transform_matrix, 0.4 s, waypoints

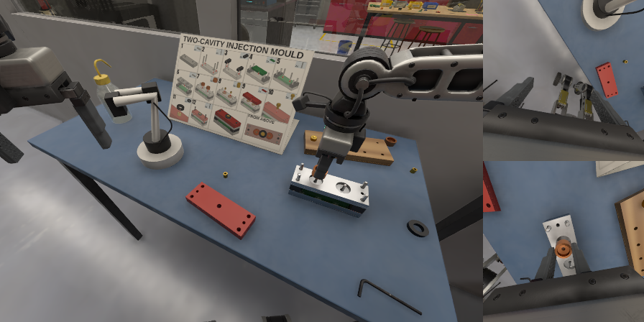R 400 -206 935, 0 0 -100, 86 -50 0, 30. L 349 250 1071, 0 0 -100, 20 -98 0, 110. Base. Camera 121 -5 1254, 70 -5 -71, -6 -100 0
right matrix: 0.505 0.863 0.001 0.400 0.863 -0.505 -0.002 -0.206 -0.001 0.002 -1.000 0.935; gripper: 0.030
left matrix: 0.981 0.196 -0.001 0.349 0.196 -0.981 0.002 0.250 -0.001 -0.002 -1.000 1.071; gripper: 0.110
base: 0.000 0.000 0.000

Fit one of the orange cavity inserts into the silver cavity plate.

right matrix: 0.505 0.863 0.000 0.401 0.863 -0.505 -0.007 -0.206 -0.006 0.004 -1.000 0.922; gripper: 0.000
